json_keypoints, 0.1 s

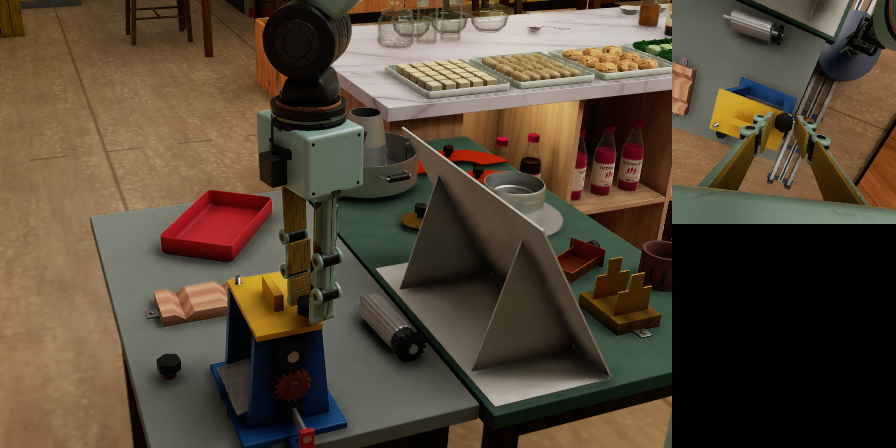R 513 -336 204, 0 0 -100, -23 97 0, 42. Base. Camera 811 558 756, -31 -85 -43, -94 34 1
{"arm": {"points": [513.0, -336.4, 323.9, 520.0, -366.2, 203.8, 505.5, -306.0, 204.0]}, "base": [0.0, 0.0, 0.000]}

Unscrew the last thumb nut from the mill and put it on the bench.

{"arm": {"points": [512.3, -336.9, 323.7, 508.3, -367.2, 203.6, 516.1, -305.7, 203.8]}, "base": [0.1, 0.0, 0.000]}
